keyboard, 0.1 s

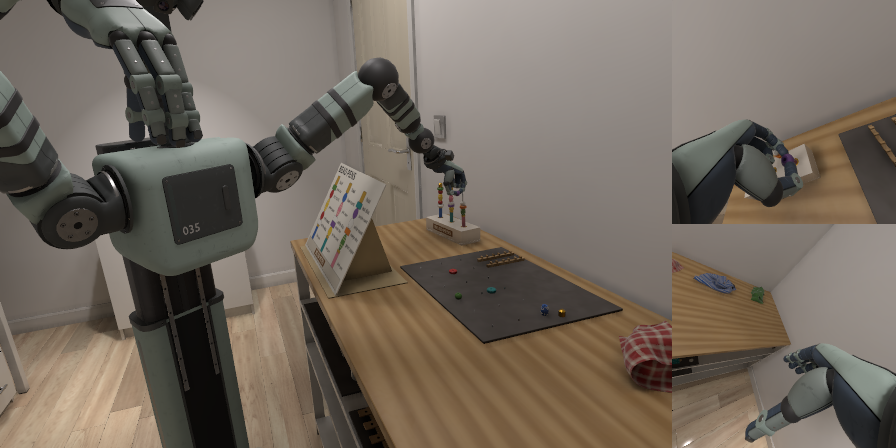R -148 15 373, 0 100 0, 70 0 -71, 81, tips 13 -10 103, 18 89 104, 3 90 105, -11 90 102. L 325 315 1249, 12 98 -14, -77 1 -63, 4, tips 15 -26 90, 16 -49 91, 5 -38 54, -9 -35 49. Base. Camera 482, -3 28 96, 100 9 0

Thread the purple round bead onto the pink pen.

L> d8 r2 w19 e3 x4
